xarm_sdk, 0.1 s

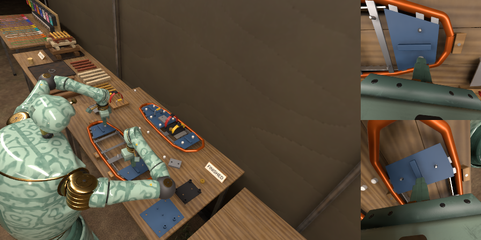R 427 -140 878, 0 0 -100, -96 27 0, 0. L 512 232 879, 1 0 -100, 37 93 0, 0. Base. Camera -78 -744 1829, 64 45 -62, 64 -75 12
right.set_servo_cartesian([427.4, -140.2, 877.9, -179.9, 0.1, -105.6])
right.set_gripper_position(0)
left.set_servo_cartesian([511.8, 232.3, 878.9, 179.8, 0.5, 158.2])
left.set_gripper_position(0)
base.move(0.0, 0.0, 0.0)

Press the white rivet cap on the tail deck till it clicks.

right.set_servo_cartesian([428.8, -139.8, 873.5, -180.1, 0.0, -105.6])
left.set_servo_cartesian([512.3, 232.4, 873.9, 180.1, -0.1, 158.2])
